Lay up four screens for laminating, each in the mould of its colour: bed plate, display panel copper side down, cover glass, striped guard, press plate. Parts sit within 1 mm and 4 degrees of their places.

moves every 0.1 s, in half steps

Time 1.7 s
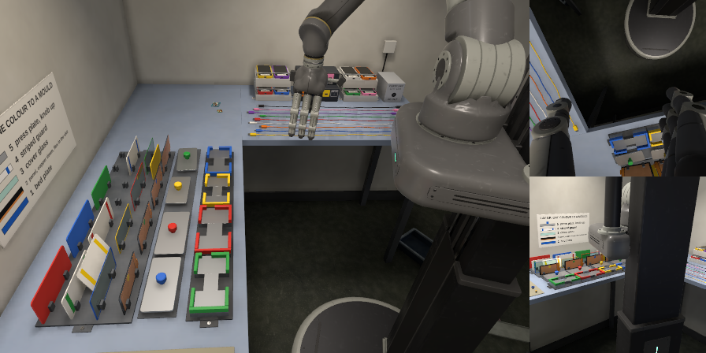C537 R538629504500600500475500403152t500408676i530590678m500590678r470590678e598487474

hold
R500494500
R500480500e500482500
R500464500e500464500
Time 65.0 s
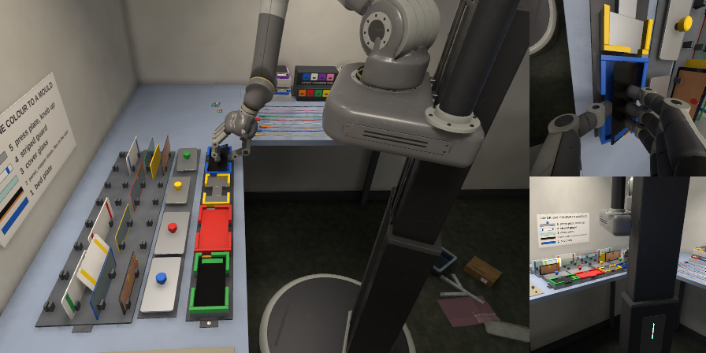C537 R471668505458591497409458494018t500482673i530523678m500523678r470522678e517507508

R512512501500500494500t500490504
R512508501t500487505
R512502501t500485505
R510492501500502496500t500483505
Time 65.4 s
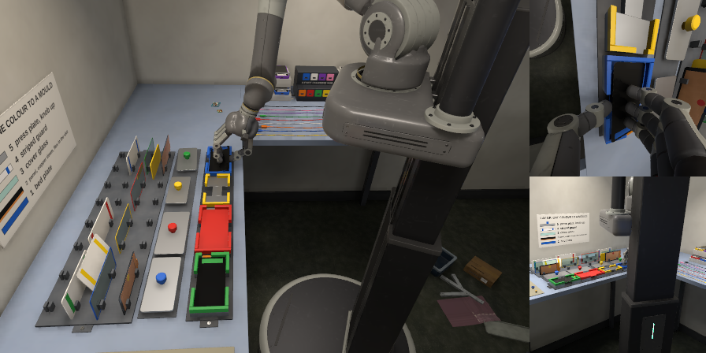C537 R474668505461592497408461494025t500475676i530523678m500523678r470523678e516507507

R500466498500500494500t500497501
R493450485501500492500t500503499
R479458454501500492500t500505499
R465474423500500494500t500504499
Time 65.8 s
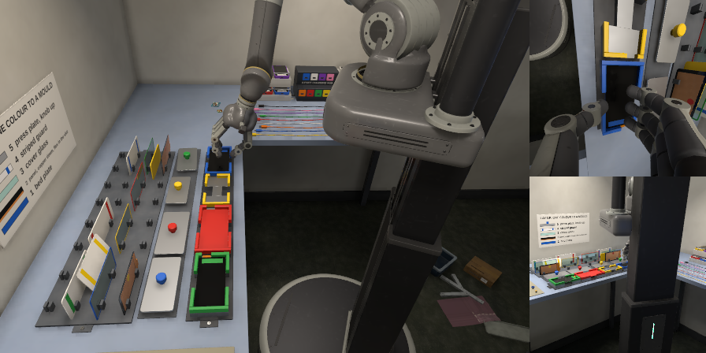C537 R472660501465594497406465494027t500472677i530523678m500523678r470523678e514498501

R457484405500500496500
R455490398500500496500
R459492399500500496500
R457492399500500496500
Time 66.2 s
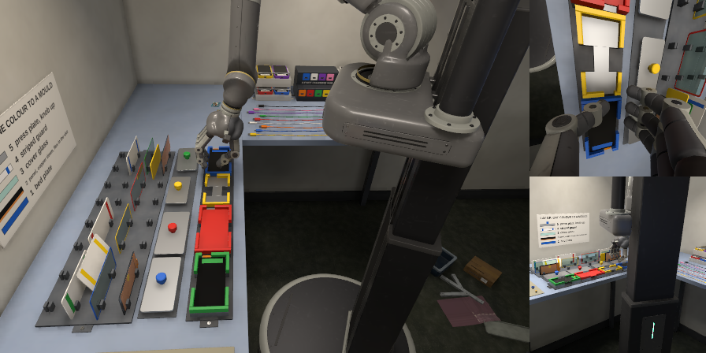C537 R463657479468595498406468494026t500474676i530523678m500523678r470523678e498494481

R457494401500500494500
R457494399
R455492398500500496500
R457492401500500496500
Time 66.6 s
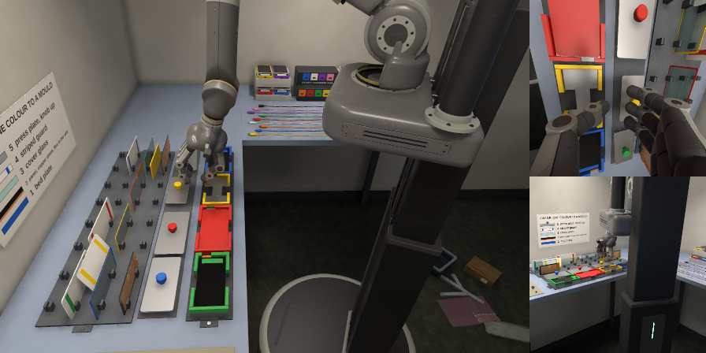C537 R453656457471596498404471494026t500474676i530523678m500523678r470523678e488492459

R455492400500500496500
R457494401500500496500
R457494399500498496500
R457494399
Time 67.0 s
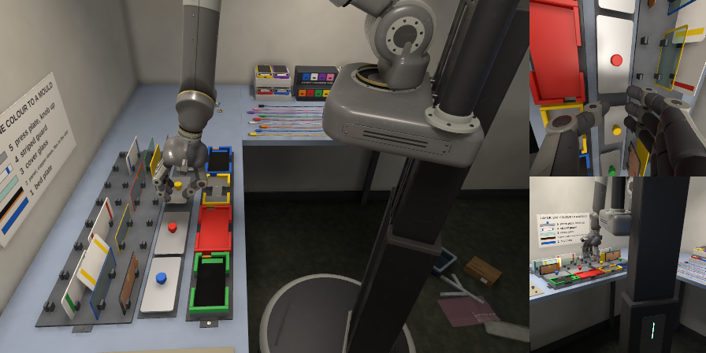C537 R444654435475597498404475494026t500474676i530523678m500523678r470523678e484491438

R457494401500500496500
R457494401
R457494399500500496500
R457496401
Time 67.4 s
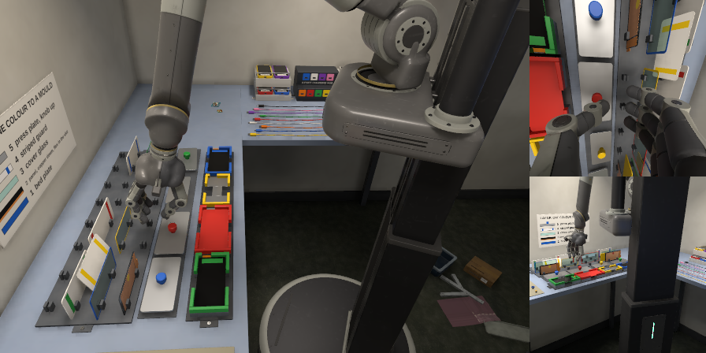C537 R434653413478597498403477494026t500474676i530523678m500523678r470523678e484493418

R457496401500500498500
R457494401500500496500
R457494399
R459496403500500496500
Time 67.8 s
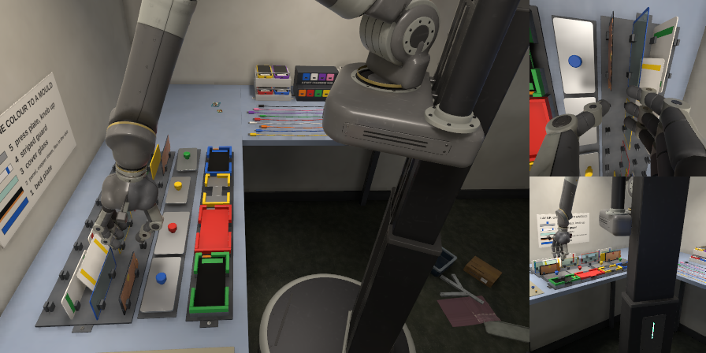C537 R425652391480598498402480494026t500474676i530523678m500523678r470523678e486498401

R459498407
R460502417500500498500
R470510442
R478514470
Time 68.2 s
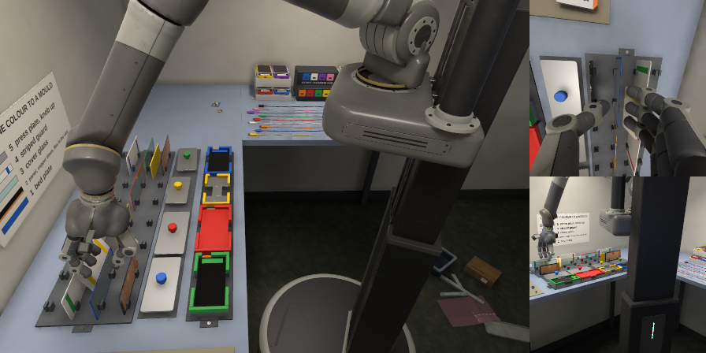C537 R417653373483599499402483494026t500474676i530523678m500523678r470523678e487507391

R489510491
hold
hold
hold
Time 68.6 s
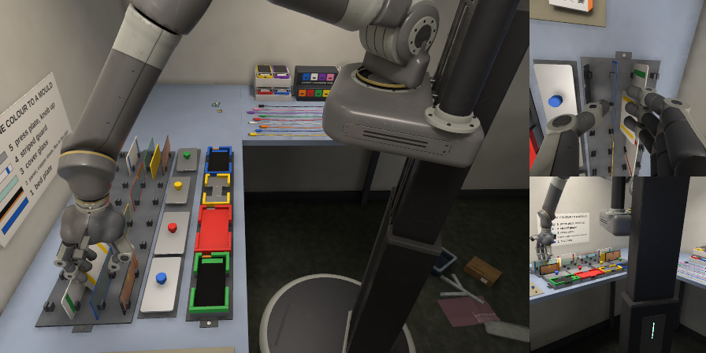C537 R415654372482598499402482494026t500474676i530523678m500523678r470523678e486509390

hold
hold
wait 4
R500504502t500506500i500495500m500496501r500495500
R500510502
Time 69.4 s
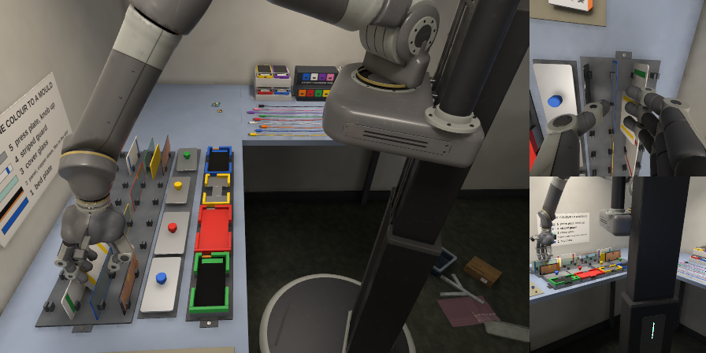C537 R415655372482598499402482494022t500476676i530521678m500522678r470521678e486509390

R500514500t500506500i500495500m500495500r500495500
R500514500t500506500i500495500m500494500r500495500
R500514500t500506500i500495500m500494500r500495500
R500512500t500506500i500495500m500494500r500495500
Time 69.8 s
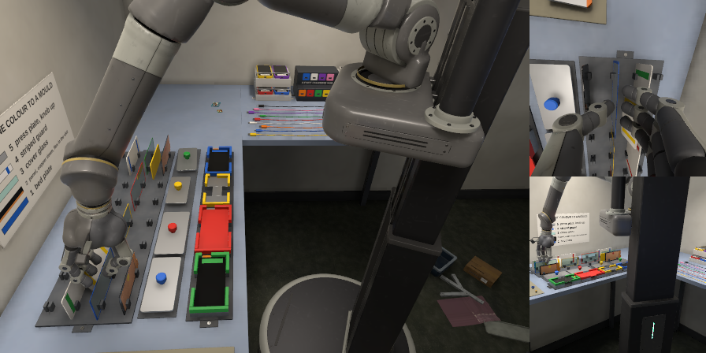C537 R415658372482598499402482494009t500483676i530515678m500515679r470515678e485511390

R500508500t500506500i500495500m500494500r500495500
R500506500t500506500i500495500m500494500r500495500
Rt500506500i500495500m500494500r500495500
Rt500502499i500499499m500498499r500499499
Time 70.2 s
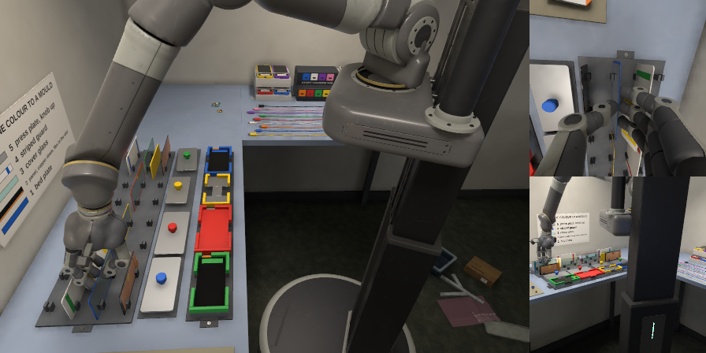C537 R415659372482598499402482494000t500488677i530510678m500510679r470510679e485513390

Rt500504498i500498499m500497498r500498499
Rt500508496i500497498m500496497r500497498
Rt500509495i500496498m500495497r500495498
Rt500509496m500495498
hold
Ri500496499
R500498500
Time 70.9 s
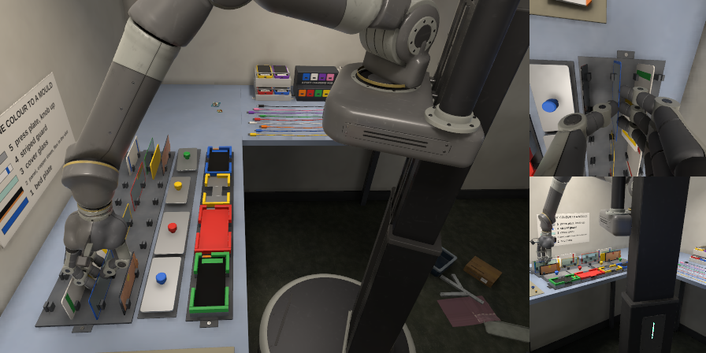C537 R415659372482598499402482494000t500490675i530510677m500509678r470510678e485513390

R500486500
R500470502500498502500
R502446504500498504500
R507428511500500506500
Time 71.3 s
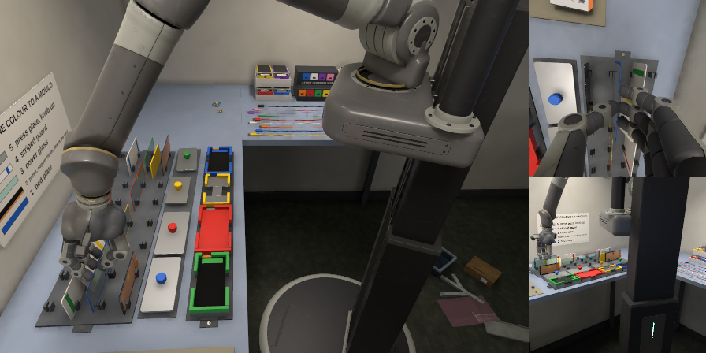C537 R415651372480598498402480493000t500490675i530510678m500509678r470510678e487507390

R514426531499500512500
R522438558499500514500
R530466582499502514500
R535490595501500514500
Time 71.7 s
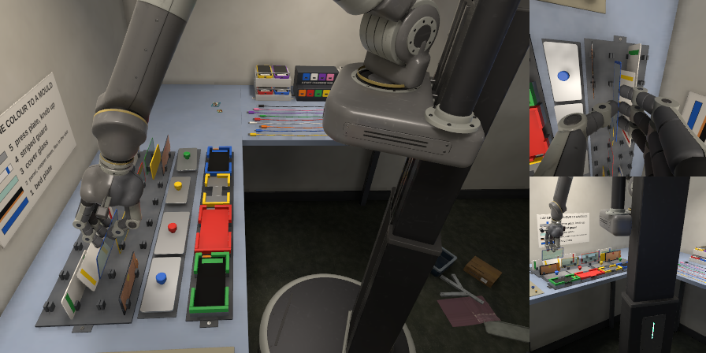C537 R420640386470595498405469494000t500490675i530510678m500509678r470510678e492491397

R539504601501500514500
R539506601499500514500
R539508601499500514500
R539508603499500514500
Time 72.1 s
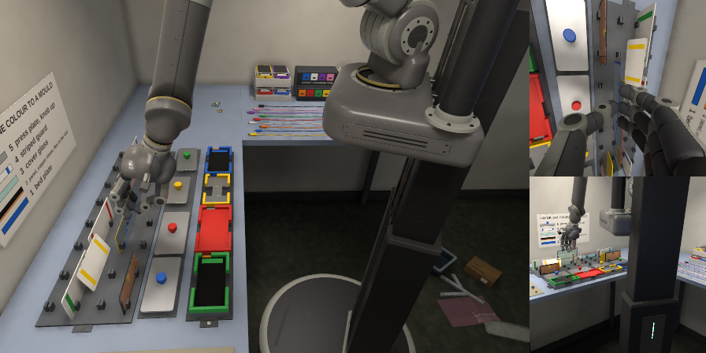C537 R428641406460592497409460493000t500490675i530510678m500509678r470510678e491485410

R539510601499500514500
R539508601499500514500
R539508601499500514500e486508575
R539508601499500516500
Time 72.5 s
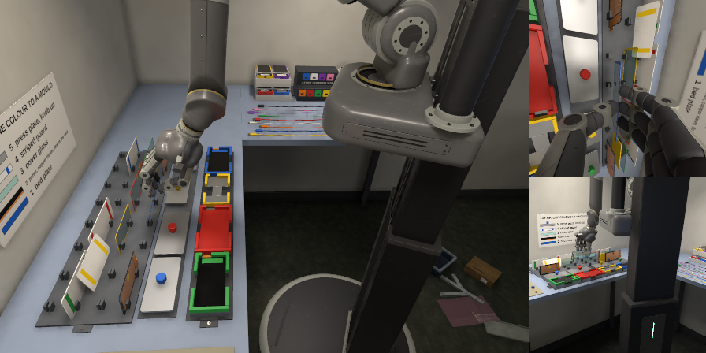C537 R437643431449586496414449494000t500490675i530509678m500509678r470510678e488485427

R537510601499500516500
R537512601499500514500
R539514601499500514500
R539516601499500516500
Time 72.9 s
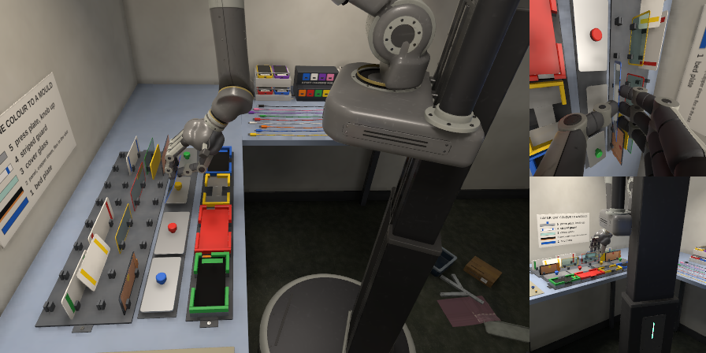C537 R445645453440580496420440494000t500490675i530509678m500509678r470510678e486490447

R539516601499500516500e501542596
R539516601499500514500e507544595
R537516601499500514500e515544599
R537518601499500516500e521548600
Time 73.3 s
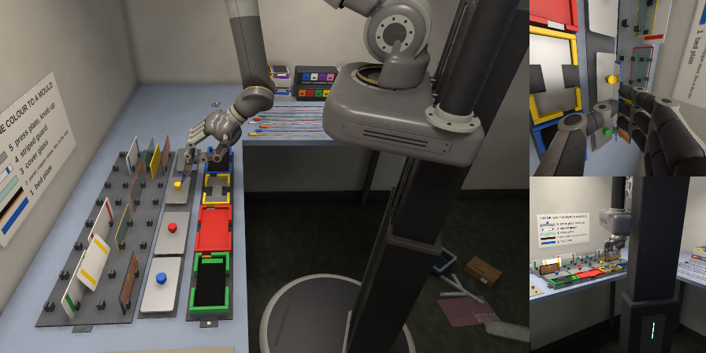C537 R452648472432573495427432494000t500490675i530509678m500509678r470510678e488499469

R539518599499500516500e529550596
R541516595499500514500e534546589
R542516585499502512500
R543518571499500510500
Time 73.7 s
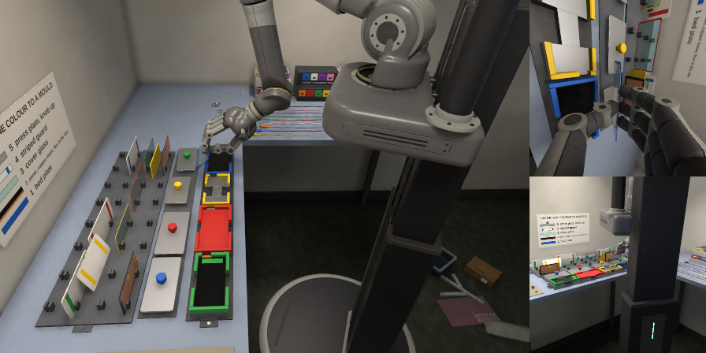C537 R462652495424565495435424495000t500490675i530509678m500509678r470510678e495510488

R544518559499500508500
R543516549499500508500
R533514537500500506500
R522508524
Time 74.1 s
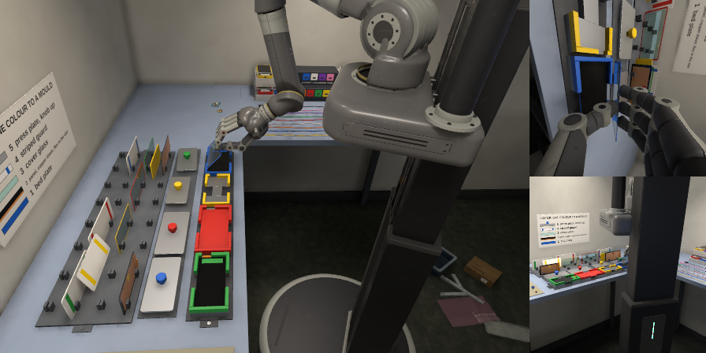C537 R470656505421561494439421496000t500490675i530509678m500509678r470510678e502517500

R511504511
hold
R500500500
hold
hold
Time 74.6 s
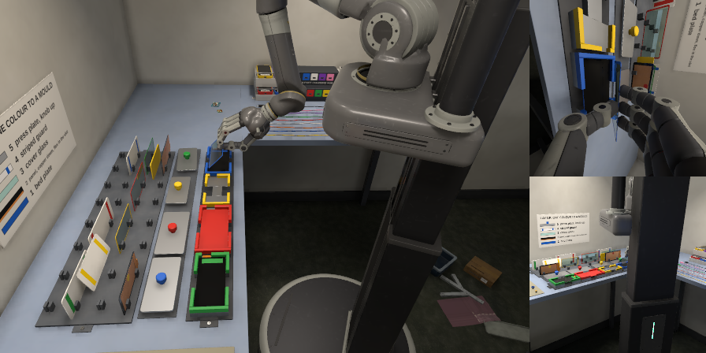C537 R471656506421561494439421496000t500490675i530509678m500509678r470510678e503518501

R500508498
R500516498
R498518500e494520500
R496514500
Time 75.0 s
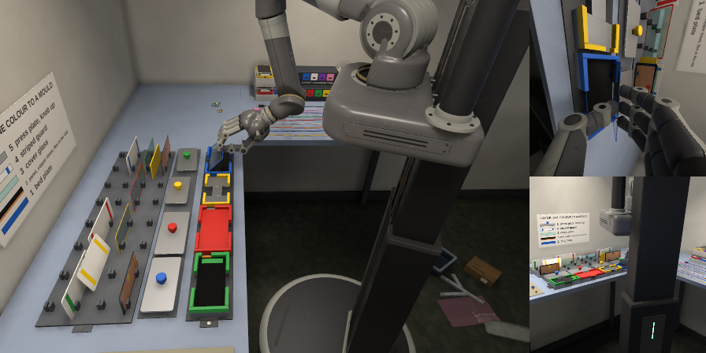C537 R471659505421561494439421496000t500490675i530509678m500509678r470510678e502521501

R494510500
R494506500
R496504500
hold
hold
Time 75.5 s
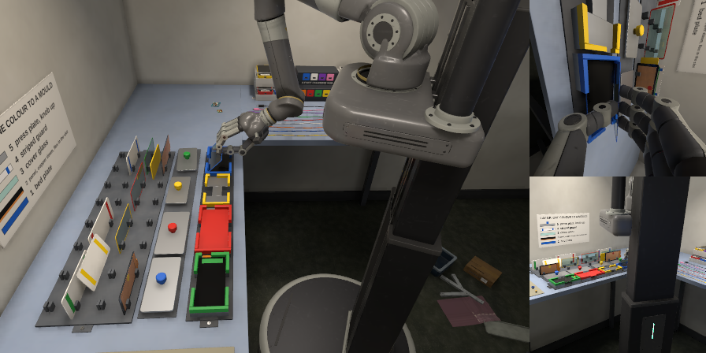C537 R470660505421561494439421496000t500490675i530509678m500509678r470510678e502522501

R500502502500500496500t500506498m500496499r500497499
R502504502501500488500t500502500i500499500m500499500r500499500
R502508502501500480500t500499500i500501500m500501500r500501500
R502510500502500474500t500498500i500502500m500502500r500502500
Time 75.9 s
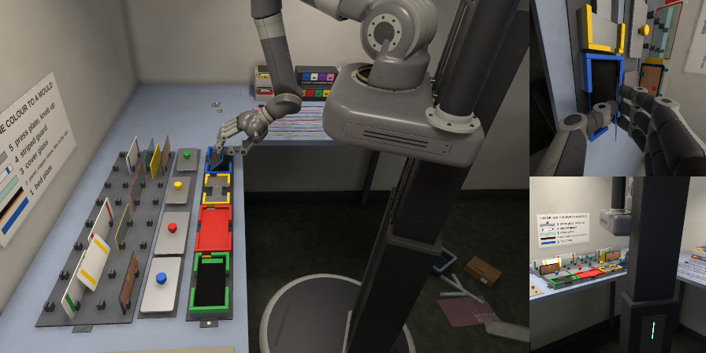C537 R471661505426567495433426495000t500489676i530510678m500510678r470510678e499519497

R500510500502500470500t500497500i500503500m500504500r500504500
R498510500502500468500t500496500i500505500m500505500r500505500
R496510498502500468500t500487499i500512500m500511500r500511500
R498514498502500470500t500489500i500510500m500510500
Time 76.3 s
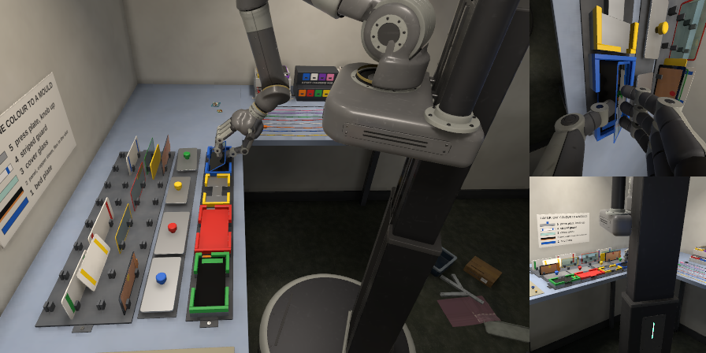C537 R471664505443582495418443494009t500484676i530515678m500516678r470516678e491513485

R500518500502500470500e466492441
R504520502504502472500i500503500
R504516500503502480500
R506514500501500490500t500494502
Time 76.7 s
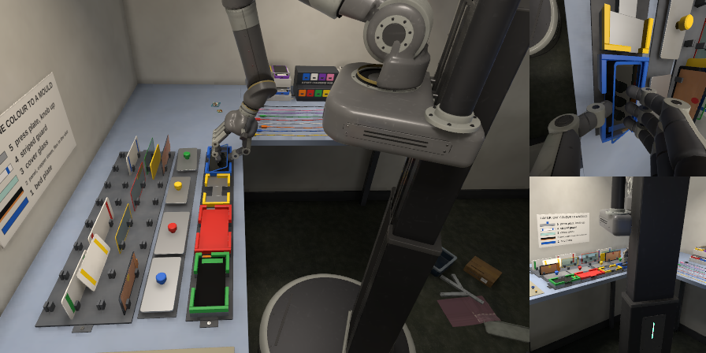C537 R472667505459591498409459494018t500482674i530523678m500523678r470522678e485512475

R508512501t500491503
R510508501500500498500t500488504
R510500499500500496500t500486505
R508490499500500496500
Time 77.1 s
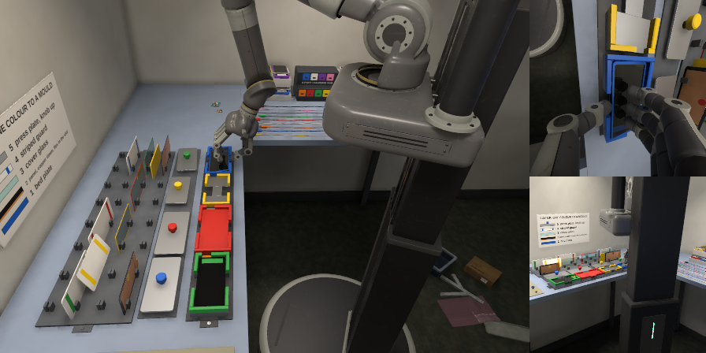C537 R474668505462592497408462494025t500475676i530523678m500523678r470523678e485512474

R498466500500500494500t500498500
R486452499500500494500t500503499
R452452499501500492500
R420462498501500492500e495466456
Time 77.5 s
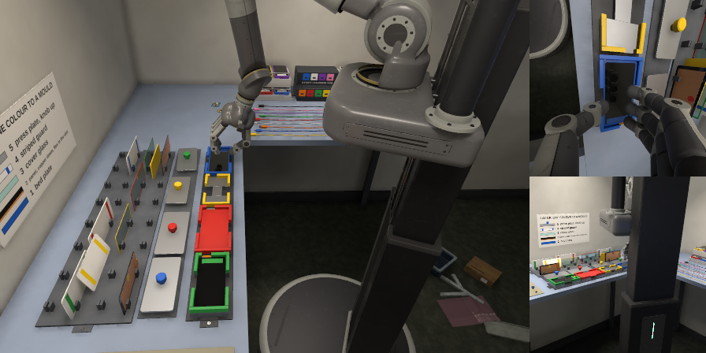C537 R469659505466594498406466494026t500473676i530523678m500523678r470523678e487503470

R402470495509502493500e486478441
R402474493517506493500e483486433
R408476491524508496500e478492418
R412476492530508498500e475500406
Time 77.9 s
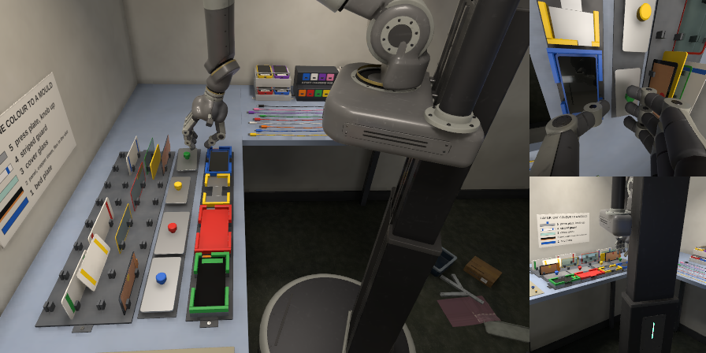C537 R451654505470595506405471494025t500474676i530523678m500523678r470523678e483500455

R410478491534508496500
R410482491534510496500
R422488492524508498500
R434492495516504497500e510496553
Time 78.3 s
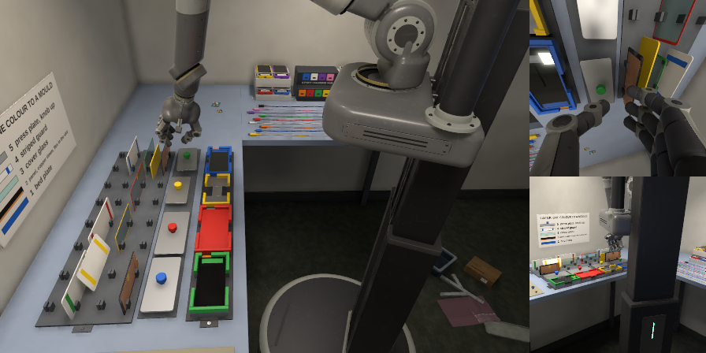C537 R430650503474591532403475493025t500474676i530523678m500523678r470523678e480500444

R438490503512502497500e511502565
R436492499504500496500e513512571
R434496495496498496500e516520583
R434498499490498497500
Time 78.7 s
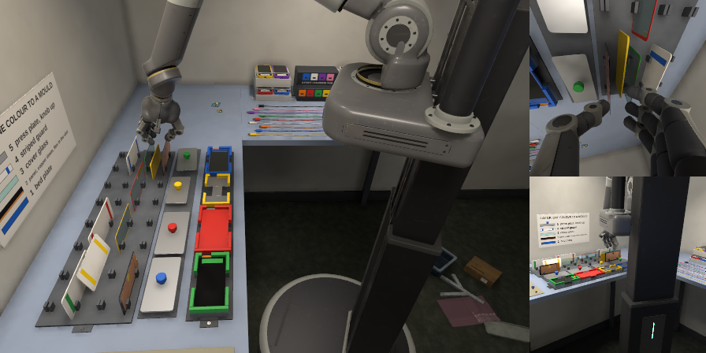C537 R416648503478591535403479493025t500474676i530523678m500523678r470523678e483503461

R434502503482496497500
R430504501476494494500
R430506501472494494500
R434514501468494496500
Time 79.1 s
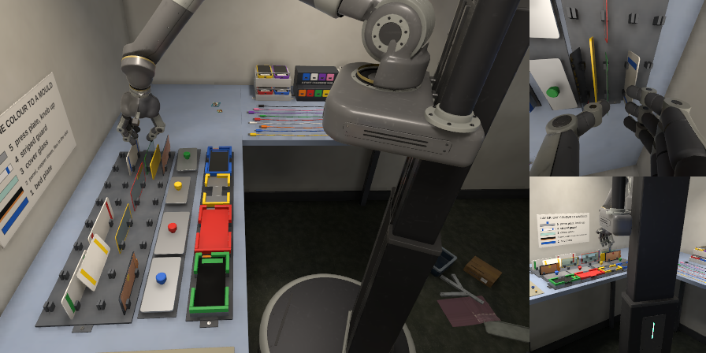C537 R401649502481596520402482494025t500474676i530523678m500523678r470523678e487516480

R446520504470494498500
R464524503474494498500
R480524501480496501500
R492514501
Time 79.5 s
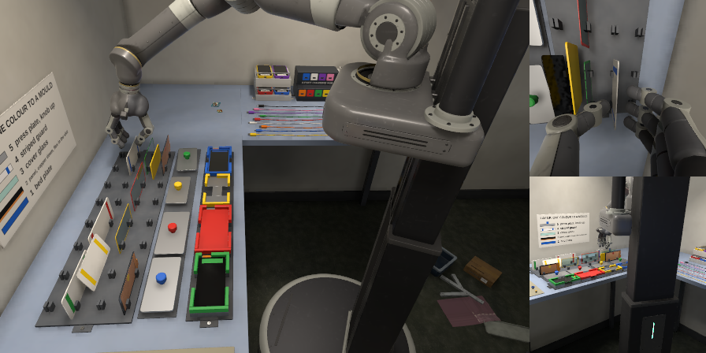C537 R392654502483599500402483494025t500474676i530523678m500523678r470523678e487535487

R498504500498498502500
hold
hold
hold
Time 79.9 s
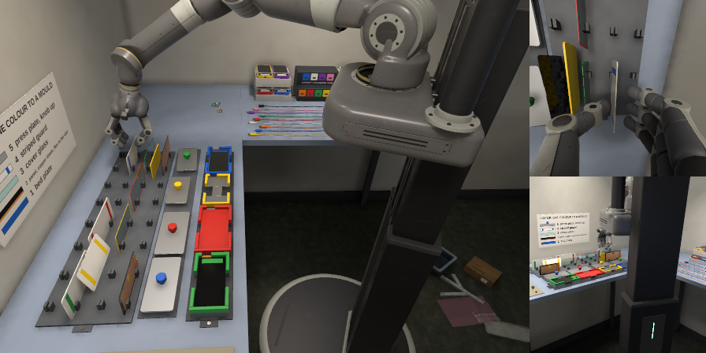C537 R392654502483598499402482493025t500474676i530523678m500523678r470523678e488536487

hold
hold
R500506500t500506500i500495500m500495500r500496500
R500510500
R500514500m500495500r500496500
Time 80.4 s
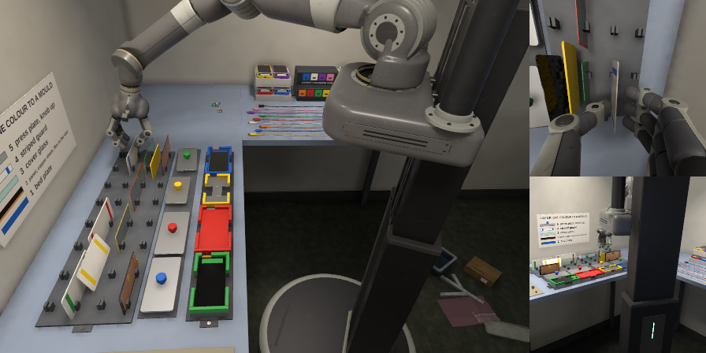C537 R392656502483598499402483493017t500479676i530519678m500519678r470520678e488537487

R500514502t500506500i500495500m500495500r500496500
R500514502t500505500i500495500m500495500r500496500
R500512500t500505500i500495500m500495500r500496500
R500510498t500505500i500495500m500495500r500496500
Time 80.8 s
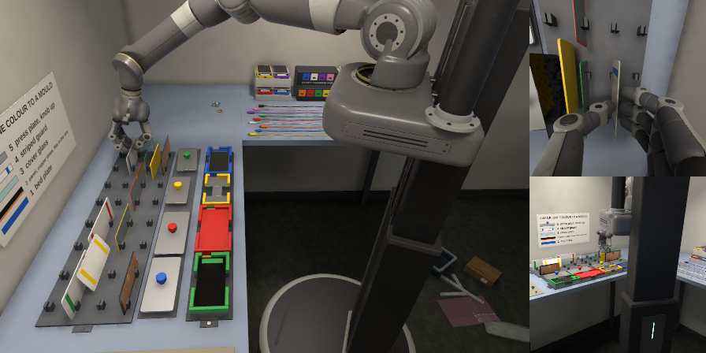C537 R392658503483598499402483493008t500483676i530514678m500514678r470516678e487539486

R500506500t500505500i500495500m500495500r500496500
Rt500505500i500495500m500495500r500496500
R500500500t500505500i500495500m500495500r500496500
Rt500500499i500499500m500499500r500496500
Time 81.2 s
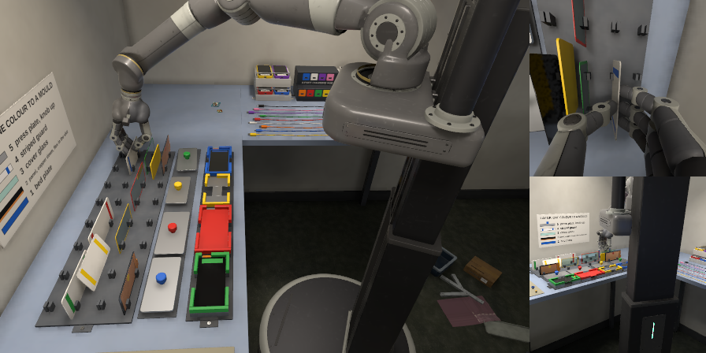C537 R392659503482598499402482493000t500488677i530510679m500510679r470511678e487540486

Rt500500499r500495500
Rt500505498i500498499m500497499r500500499
Rt500509497i500496498m500495498r500499499
Rt500513495i500494497m500494497r500498498
Ri500494498r500496499
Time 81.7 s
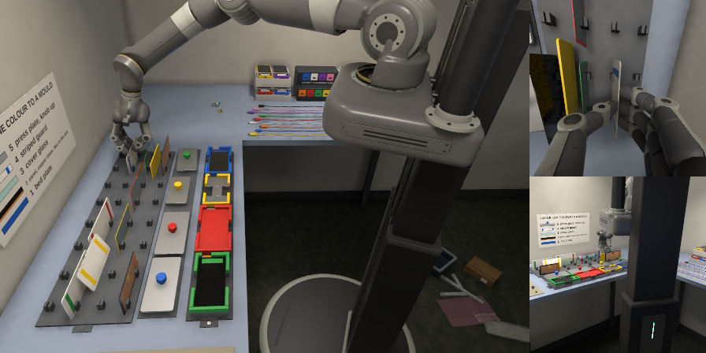C537 R392659503483598499402483493000t500489676i530509678m500509678r470510678e487540486

R500498500m500493498
R500488500t500510496m500493498
R500472500500500502500r500496498
R502448500500500504500
